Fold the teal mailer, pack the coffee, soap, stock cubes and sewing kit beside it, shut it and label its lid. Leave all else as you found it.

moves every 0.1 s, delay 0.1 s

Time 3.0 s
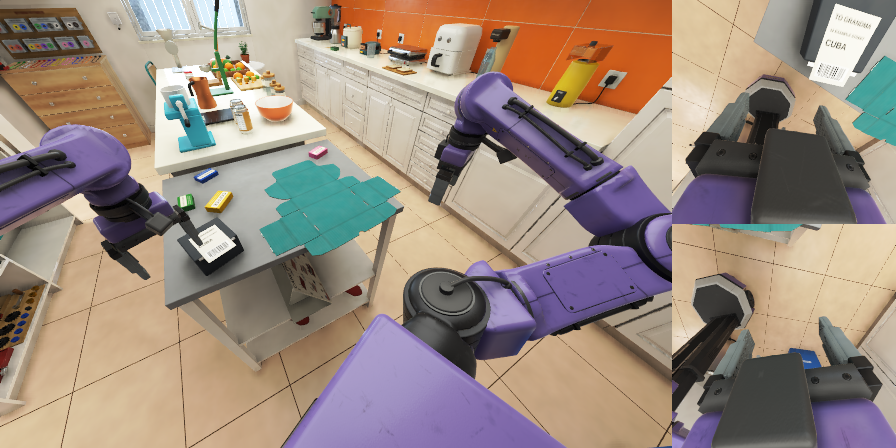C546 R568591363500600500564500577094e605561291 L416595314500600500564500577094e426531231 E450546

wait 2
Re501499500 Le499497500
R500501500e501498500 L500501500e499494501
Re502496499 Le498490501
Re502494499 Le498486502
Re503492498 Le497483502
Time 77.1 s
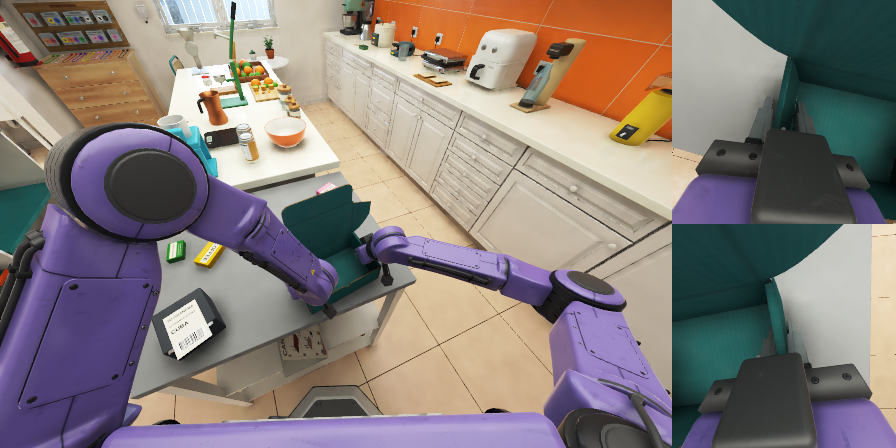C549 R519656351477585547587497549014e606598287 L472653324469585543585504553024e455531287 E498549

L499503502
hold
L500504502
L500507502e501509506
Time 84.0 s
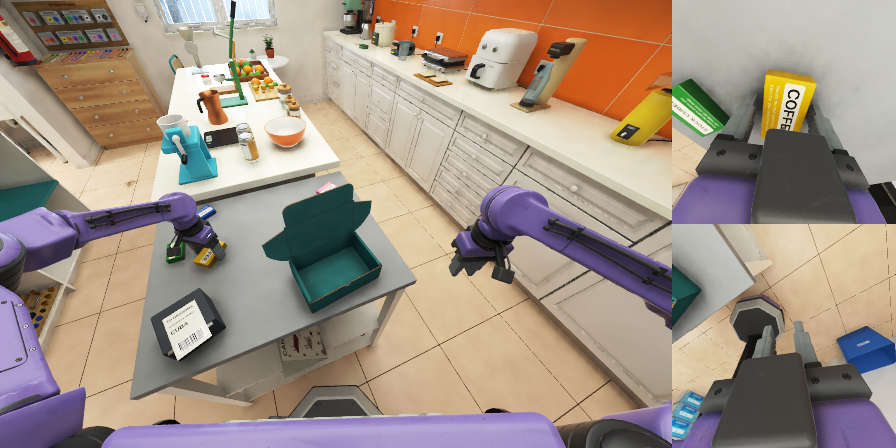C549 R577625317501600501600499503028e631575253 L395658351500600500596500473073e386560280 E498549

L500501500500500500492
L500500500
L500500500500500500492
hold
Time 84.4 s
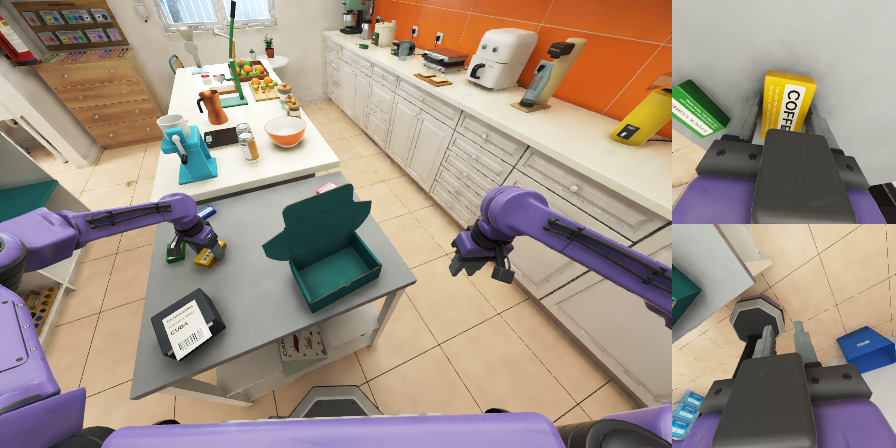C549 R577625317501600501600499503028e631575253 L395659351500600500596500473065e386560280 E498549

L500500500500500500494
hold
L500498500
L500493500
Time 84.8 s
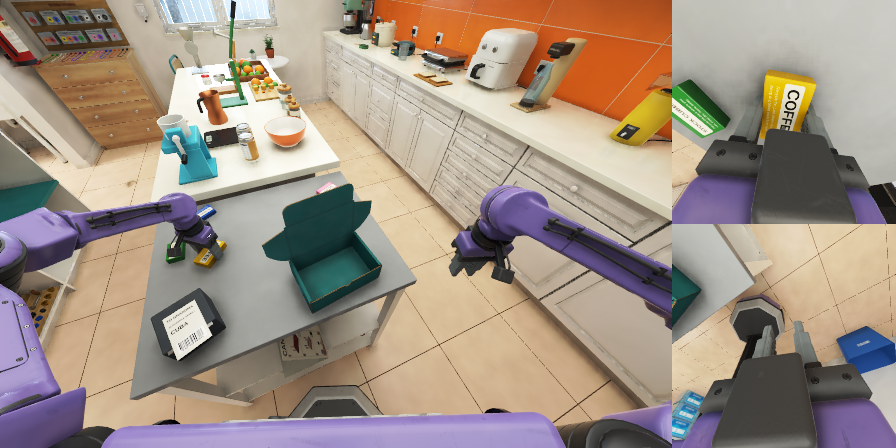C549 R577625317501600501600499503028e631575253 L395659351500600500596500473054e386560280 E498549

L500484500500500500496
L500470500e494489489
L500460500
L500464500
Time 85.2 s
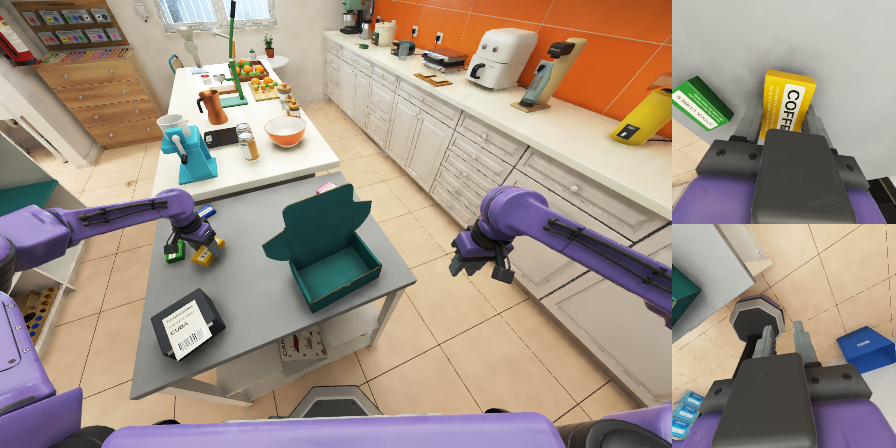C549 R577625317501600501600499503028e631575253 L395653351500600500596500473054e386558279 E498549

L500477499
hold
hold
hold
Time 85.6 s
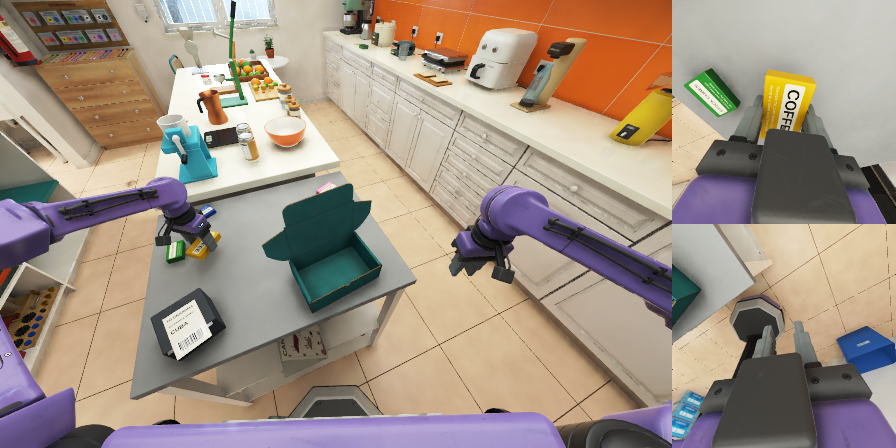C549 R577625317501600501600499503028e631575253 L395646351500600500596500473054e384555276 E498549

hold
L503480496
L509464490500499500500
L519461478500496500500
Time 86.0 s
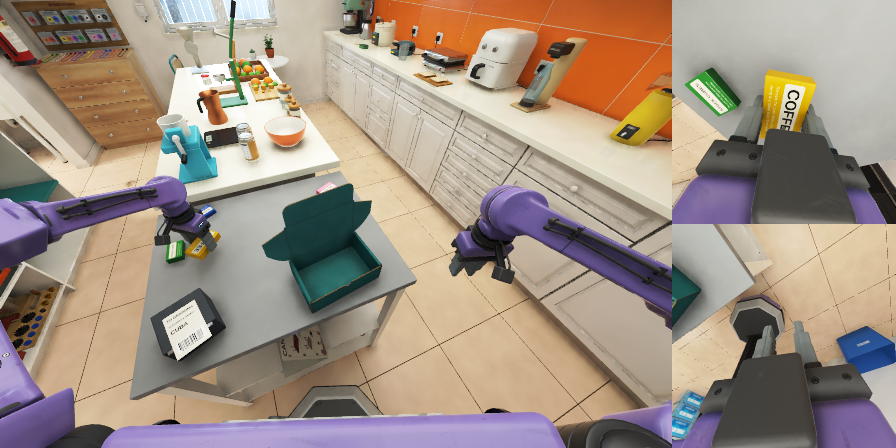C549 R577625317501600501600499503028e631575253 L395644350500600500596500473054e385555275 E498549

L530472465500492500500e489479473
L540486453499490500500e488482471
L546494447499489500500
L549499444499488499500
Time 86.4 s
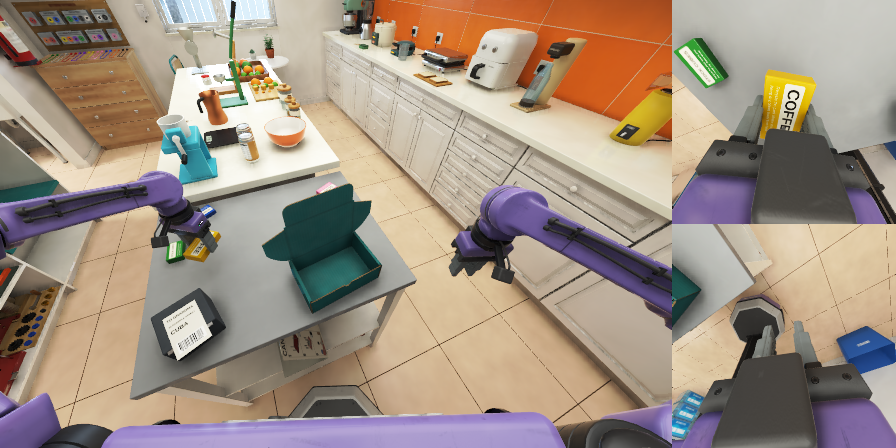C549 R577625317501600501600499503028e631575253 L404635341499600501598501481054e381548268 E498549

L551500444499488499500
L553500444499488499500e500484483
L555500445499488499500e505482489
L557500446499488500500e510480495
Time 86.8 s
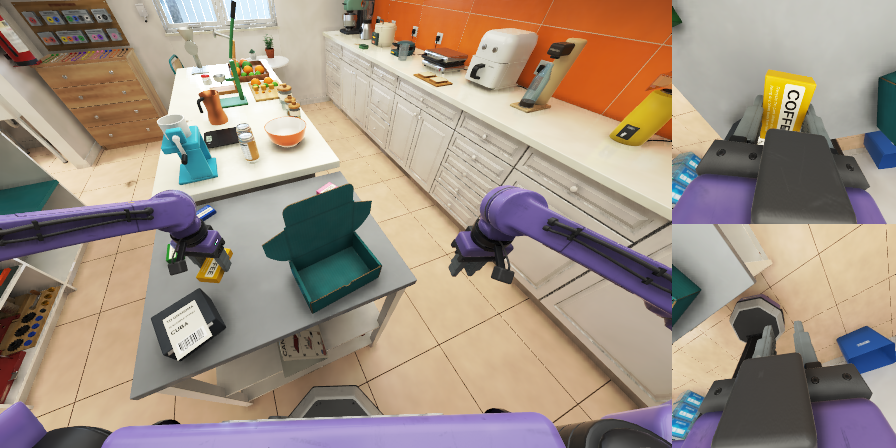C549 R577625317501600501600499503028e631575253 L420635324500600500600500493054e380542261 E498549

L560500449500488500500e517476503
L563500457500488500500e527474514
L565500467500488499500e536474524
R501500500 L565500482499488499500e544476532
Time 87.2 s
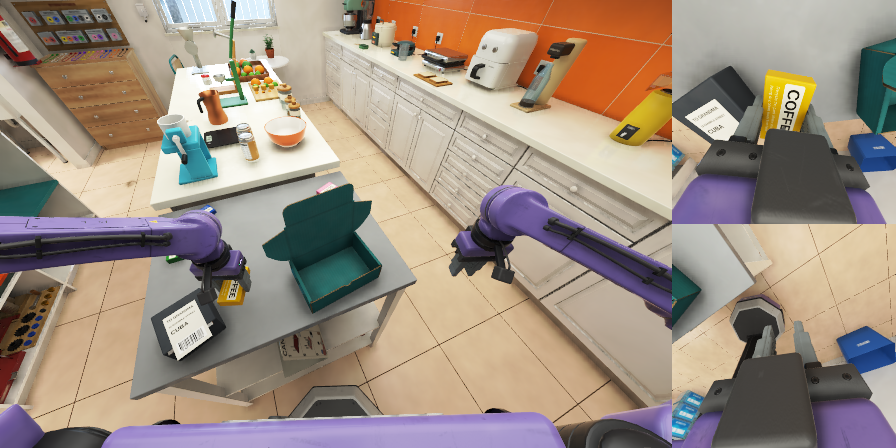C549 R577625317501600501600499503028e631575253 L438635310499600501600501506054e385536261 E498549

L564501495499488499500e549481537
L563501509499488499500e553487539
L563501519500488499500e555493539
L565500528500488499500e557499539
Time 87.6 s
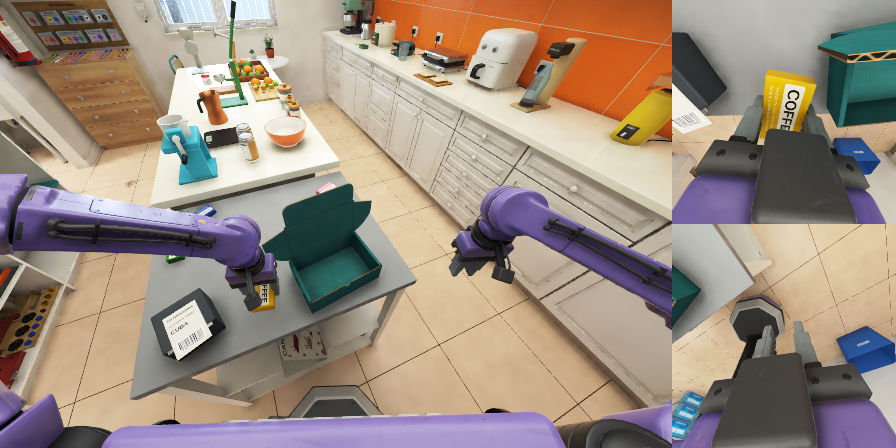C549 R577625317501600501600499503028e631575253 L456635308499600500598501518054e399529271 E498549

L566500534500488499500e558505537
L568500538500488499500e559510535
L568501540500488499500e559514531
L568500540500488499500e559517528
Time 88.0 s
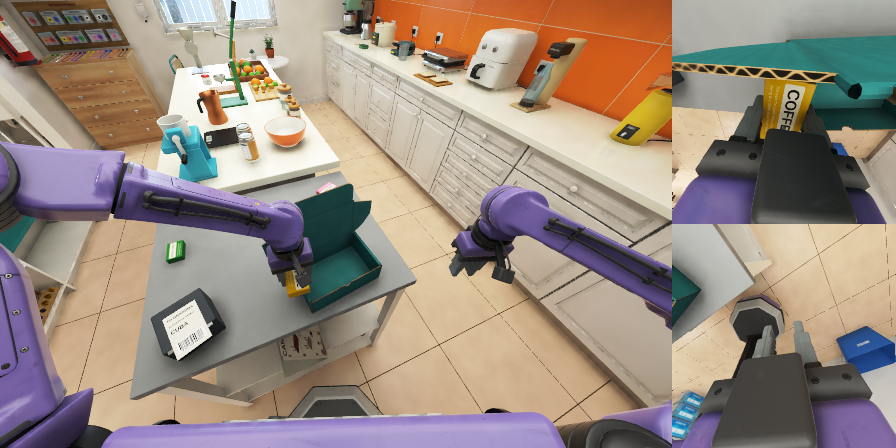C549 R577625317501600501600499503028e631575253 L476635318499600499595501531054e417529283 E498549

L568501540501488498500e558520524
L566502539501488499500e557524521
L563506537501488499500
L552518530500490499500
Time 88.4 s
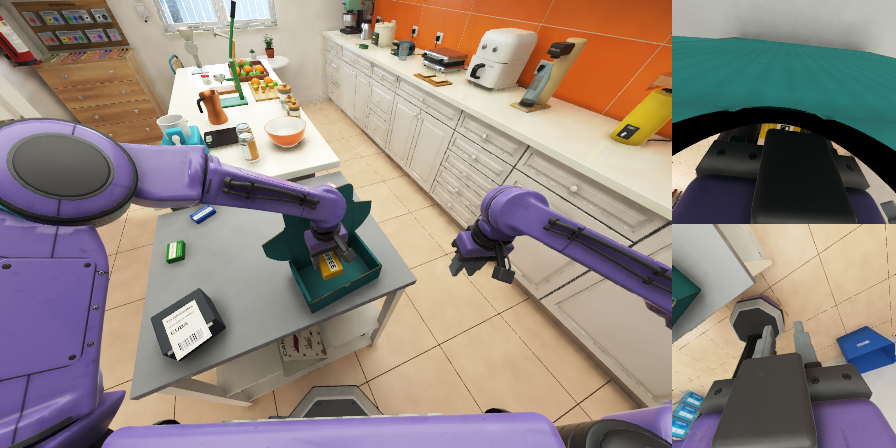C549 R577625317501600501600499503028e631575253 L496635331499600500590501543054e435534291 E498549

L540533523
L524552513
L513561507501498499500e521541514
L505554502
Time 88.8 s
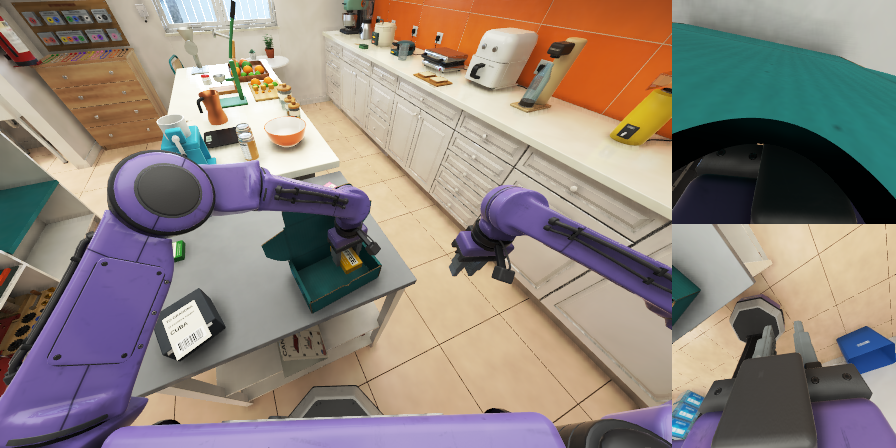C549 R577625317501600501600499503028e631575253 L507645338499600499587501549054e448545296 E498549

L502538500
L501520499
L501509499500500499511
L500503499
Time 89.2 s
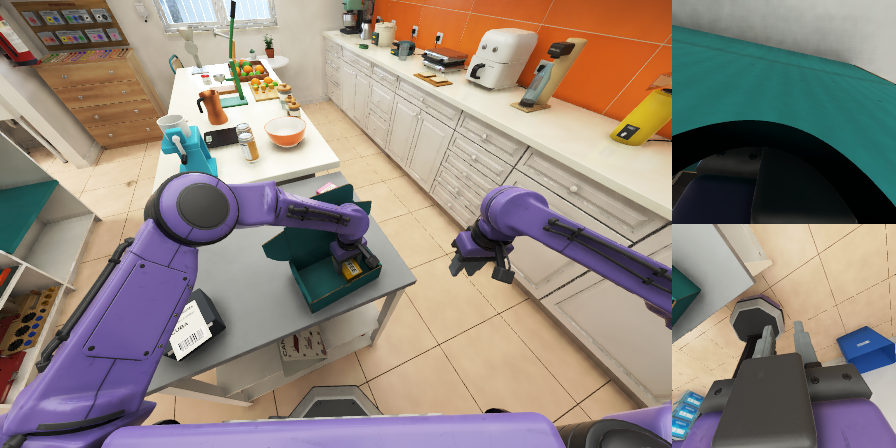C549 R577625317501600501600499503028e631575253 L508657338500600500587500550056e452554299 E498549

hold
hold
L500500500
hold
hold
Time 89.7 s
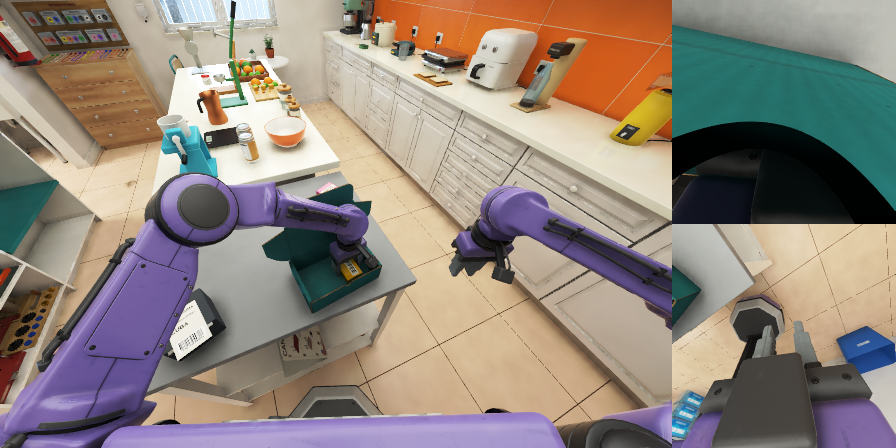C549 R577625317501600501600499503028e631575253 L508658338501600500587500550065e452554299 E498549

L500477500
L499455499
L496438498e485462488
L490438493501501501500e479461486
L477451485501503501500e471461484
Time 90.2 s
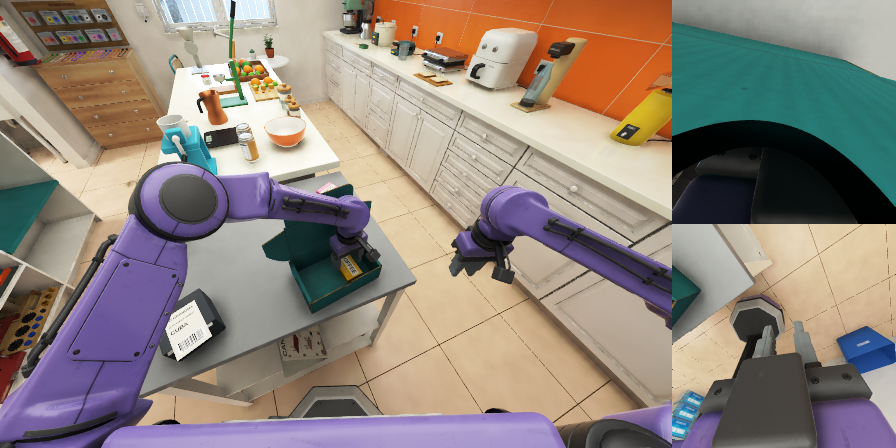C549 R577625317501600501600499503028e631575253 L508648338501600500587500550065e450548297 E498549

L462466478502504501500e463461482
L448481471503506501500e455463479
L440490466504506501500e451466476
L436495462504507501500e449469473
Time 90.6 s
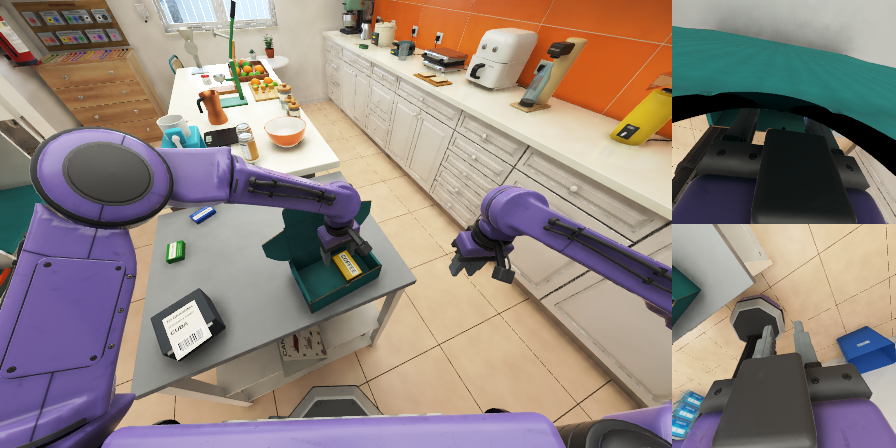C549 R577625317500600501600500503028e631575253 L497634332500600503589499546065e436533290 E498549

L435497461504507501500e449472470
L434498462504507502500e449476468
L434499464503507502500
L433499469503507502500
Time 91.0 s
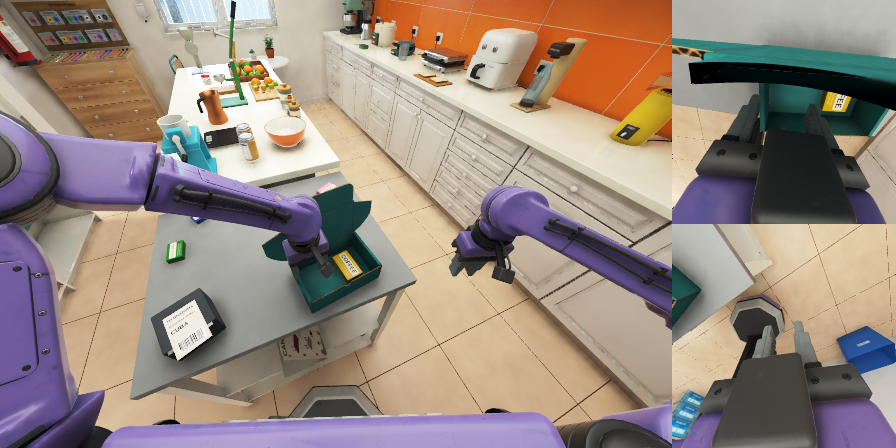C549 R577625317500600501600500503028e631575253 L480633322499600508592498540065e424526283 E498549

L433499476503507501500e447493463
L434499485504507501500e446500462
L434499494504507501500e445507463
L433499505504507502500e447513465
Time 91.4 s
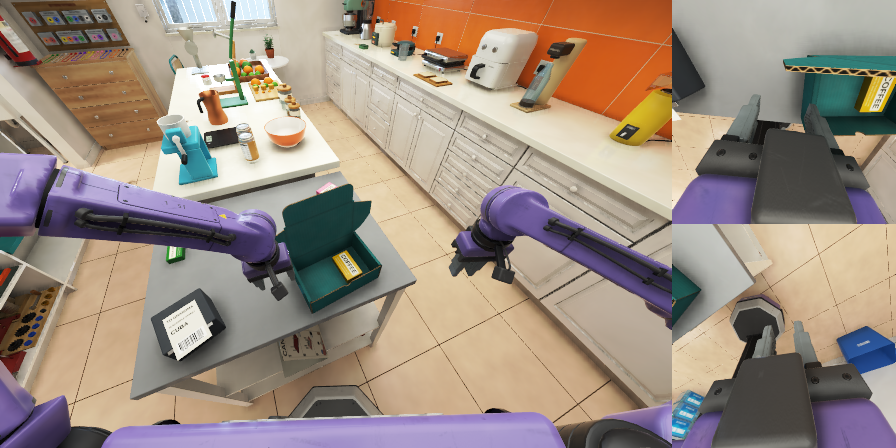C549 R577625317500600501600500503028e631575253 L459632314499599512594497533065e408523272 E498549

L433499514504507502500e450518467
L432499523504507502500e454522469
L432499529504507502500e459526473
L430499533504507502500e463528475
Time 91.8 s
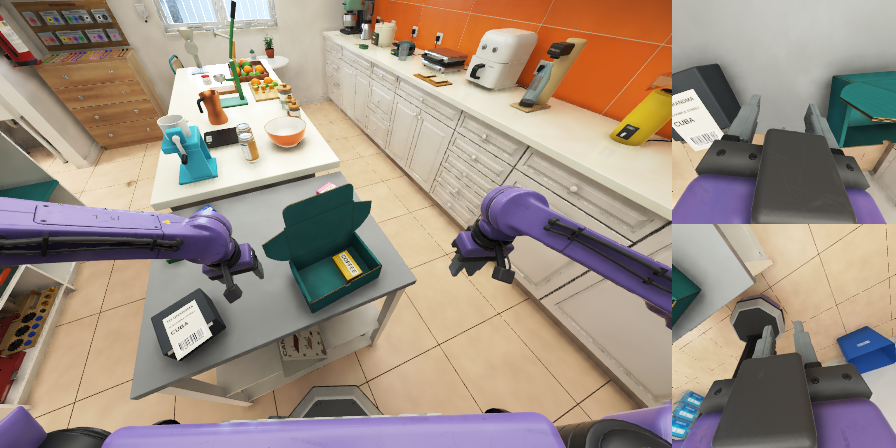C549 R577625317500600501600500503028e631575253 L439632317499599516597496525065e392527261 E498549

L430499535504507502500e468529479
L430499536504507502500e472529482
L430499536504507502500e476529486
L430499536504507502500e479529489
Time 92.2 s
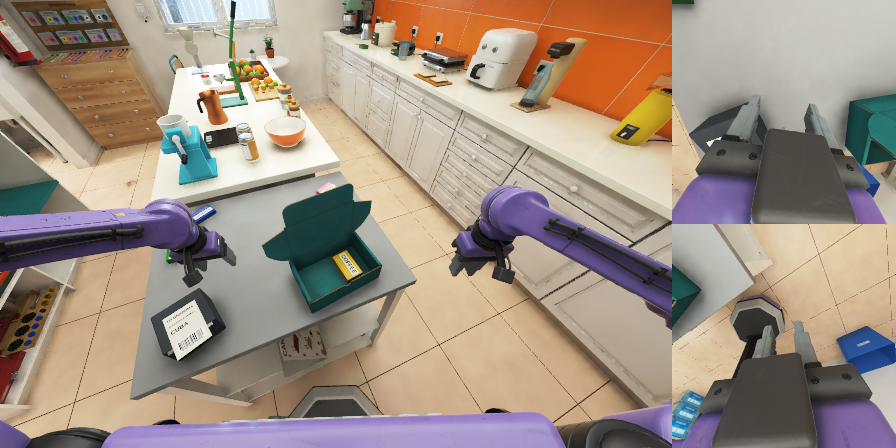C549 R577625317500600501600500503028e631575253 L419631327500598521598496518065e381536253 E498549

L430499536504507502500e482528493
L430499536504507502500e486527497
L430499536505507502500e489525502
L430499536505507502500e493522506
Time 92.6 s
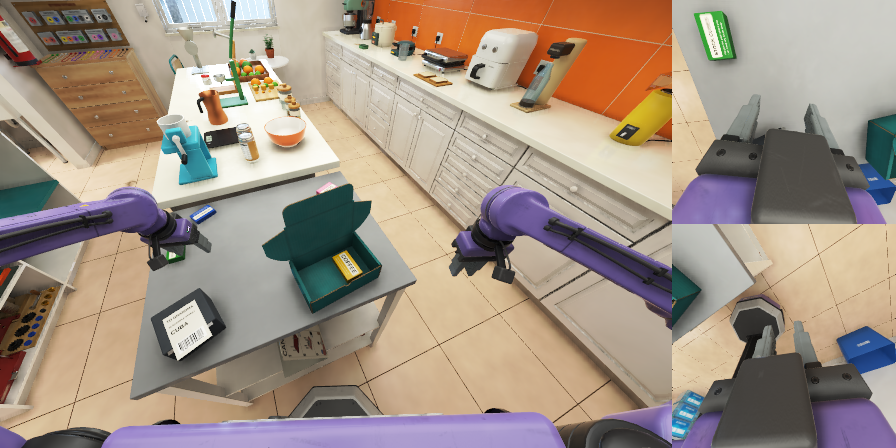C549 R577625317501600501600499503028e631575253 L398630338501597525599497510065e375545251 E498549

L430499536505507502500e496520511
L430499536505507502500e499519517
L430499536505507502500
L430498536505507502500
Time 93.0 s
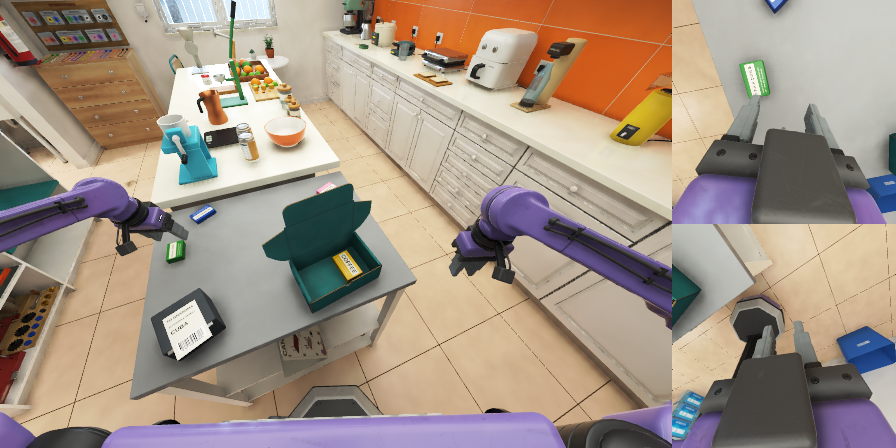C549 R577625317501600501600499503028e631575253 L378629349502596529600498502065e373551253 E498549

L433498534505506502500
L450499525
hold
L487500506501501501500
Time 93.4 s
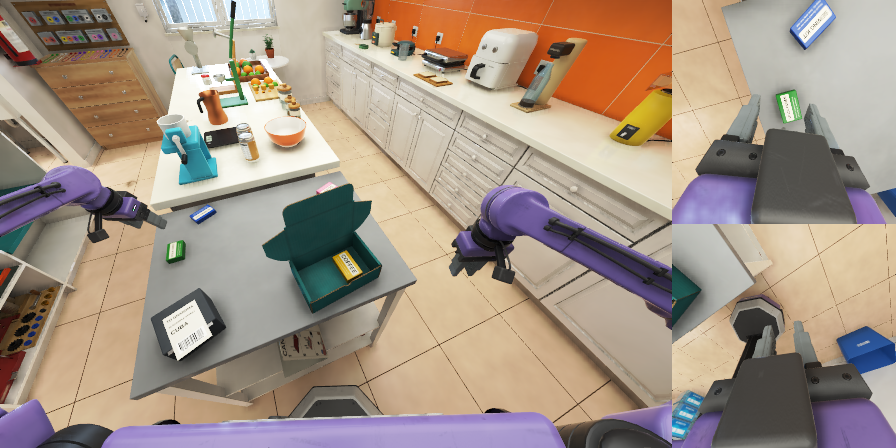C549 R577625317501600501600499503028e631575253 L358629360503594533600499495065e375556262 E498549

hold
hold
hold
hold
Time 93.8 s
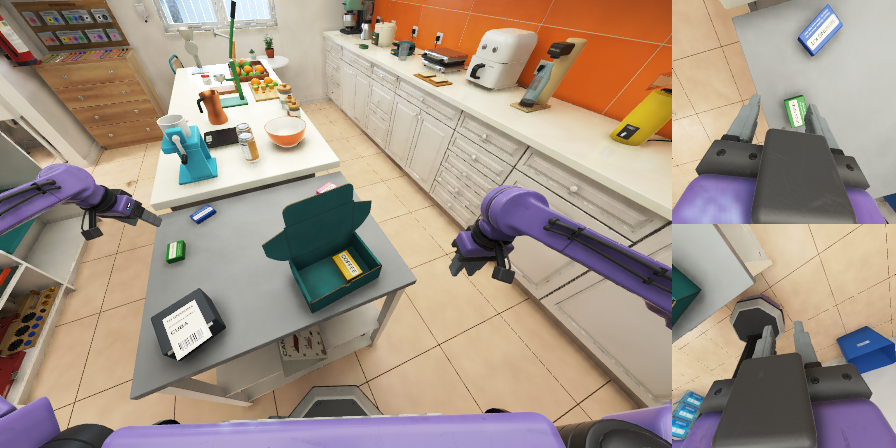C549 R577625317501600501600499503028e631575253 L355629361502594534600500494065e376557264 E498549

B501500494
B501500483
L501500500 B502500469
L503500502 B503500456
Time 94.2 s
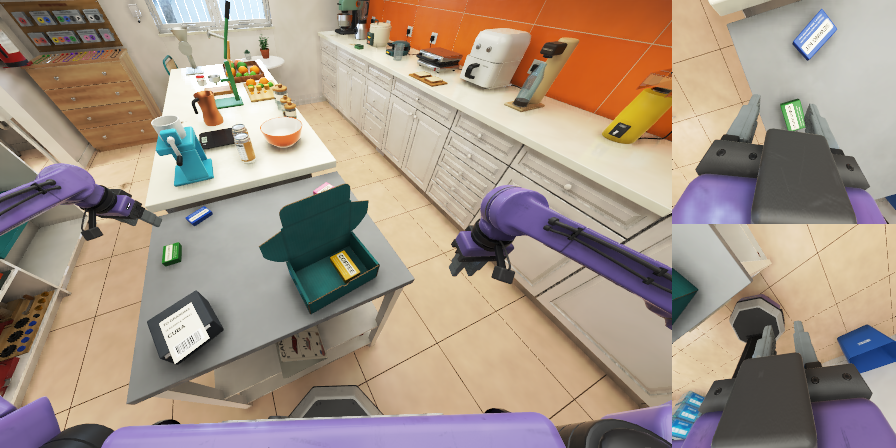C549 R577625317501600501600499503028e631575254 L355629361502594534600500494065e376557263 E498549

R502500499 B504500444
B505500435
L502499502 B505500427
R501500499 B506500422
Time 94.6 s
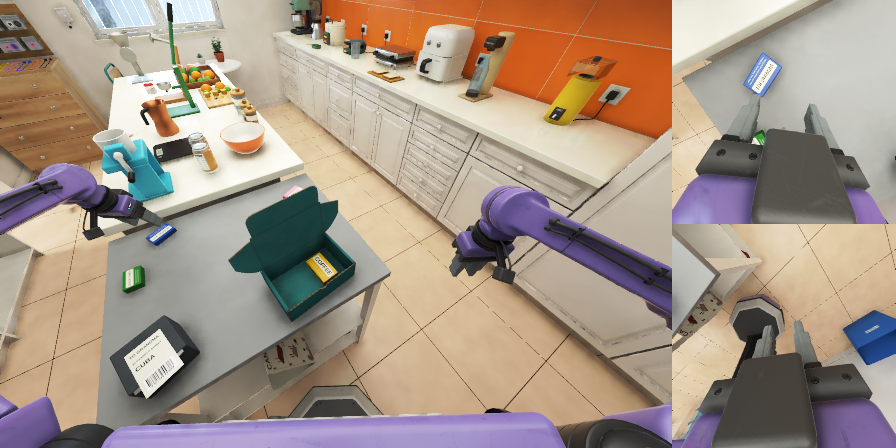C549 R577625317501600501600499503028e630575255 L355629362502594534600500494065e375557261 E498549

B506500418
L501499500500501501500 B506500417
B506500417
B506500420
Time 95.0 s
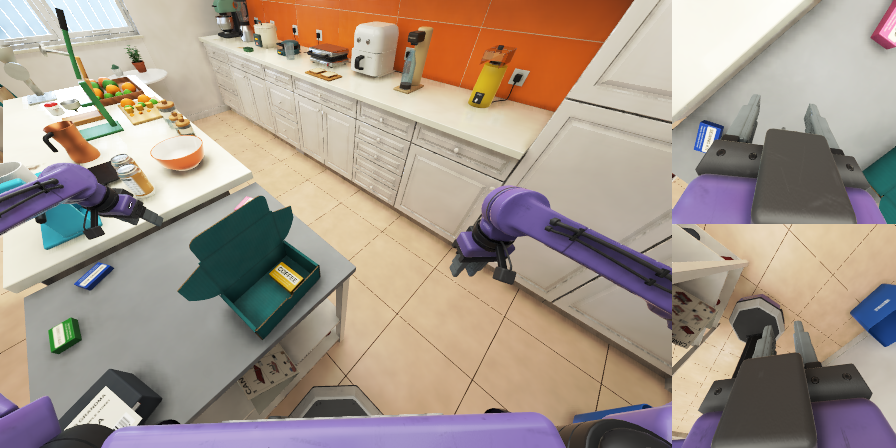C549 R577625316501600501600499503028e630575256 L355629362502594534600500494065e375557261 E498549

B506500426
B505500433
B504500442
L499500499 B503500453
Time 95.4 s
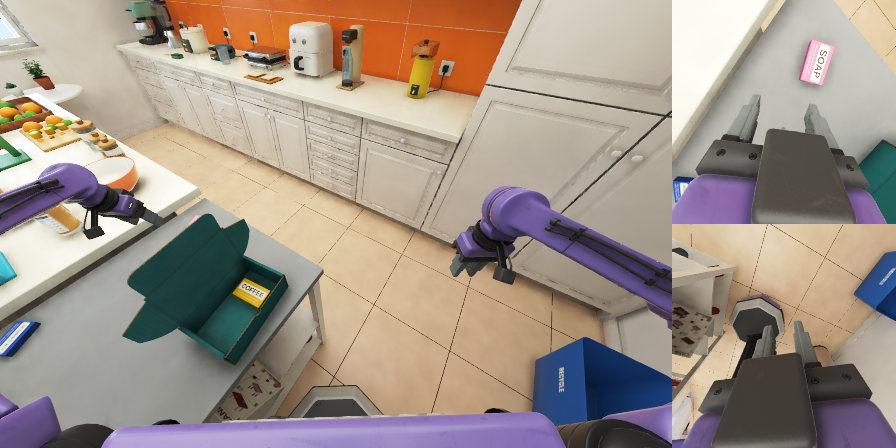C549 R577625316500600501600500503028e630575255 L355629362502594534600500494065e375557262 E498549

B503500466
R499500500 L498500498 B502500479
hold
R498500501 L497501498500499499500
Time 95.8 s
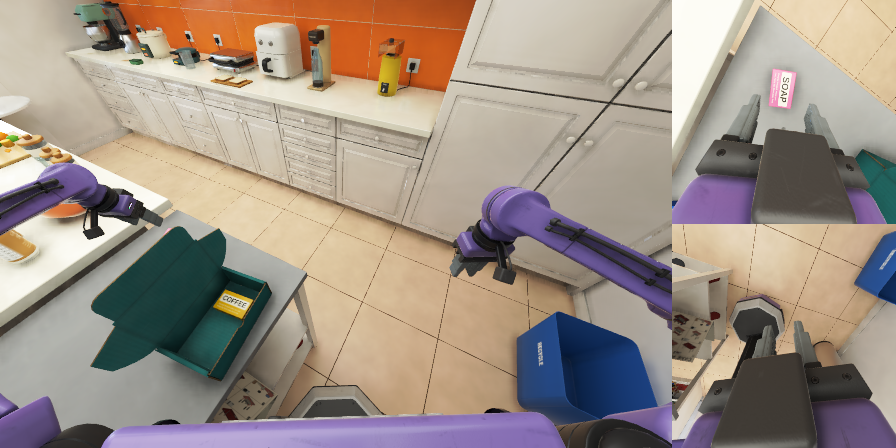C549 R577625317500600501600500503028e631575253 L355629362502594534600501494065e376557264 E498549

L498500498
hold
hold
hold
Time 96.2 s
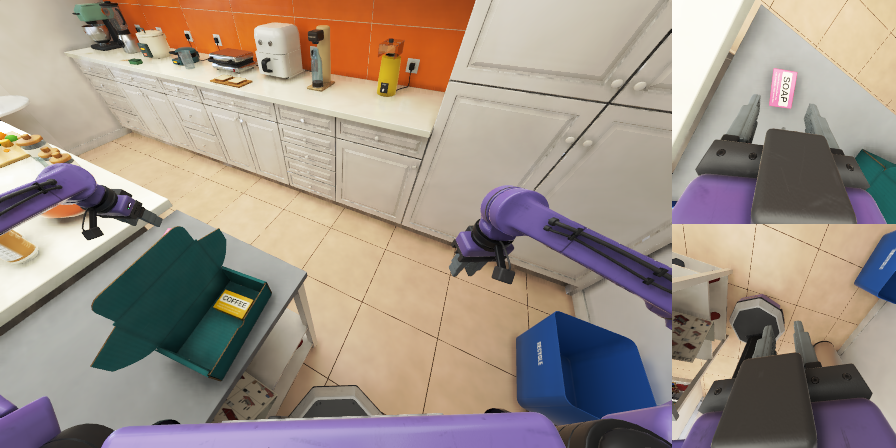C549 R577625317501600501600499503028e631575253 L355629361502594534600500494065e376557264 E498549

E503500
E521500
E550500
E577500
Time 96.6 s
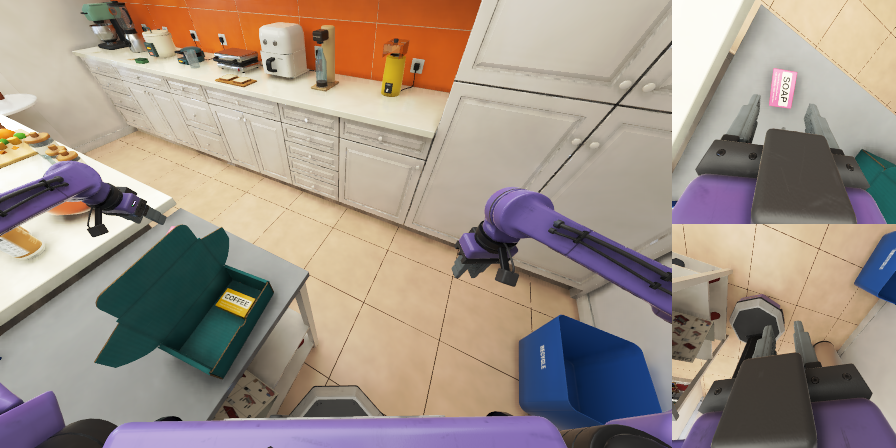C549 R580625314501600501600499499028e632575248 L359629366503594534600500491065e377557268 E500549

E588500
E575500
hold
hold
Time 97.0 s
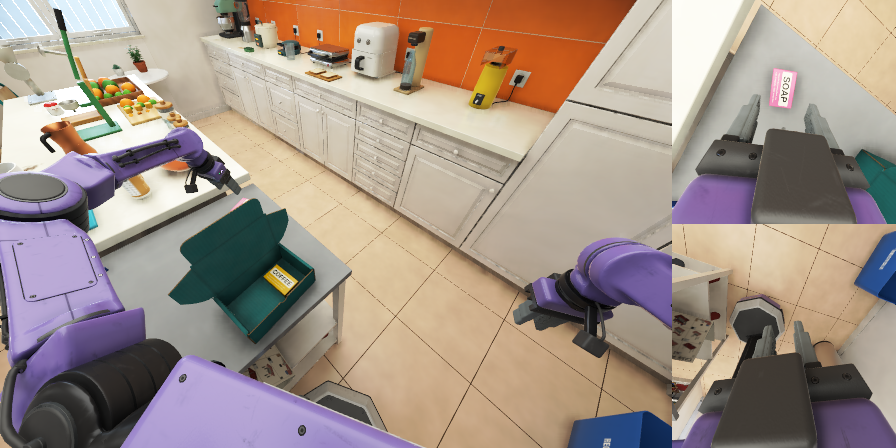C549 R603625284501600501595499467028e632575205 L411629404514594531592500460065e397557305 E519549

hold
hold
hold
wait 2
L502513503500500500505
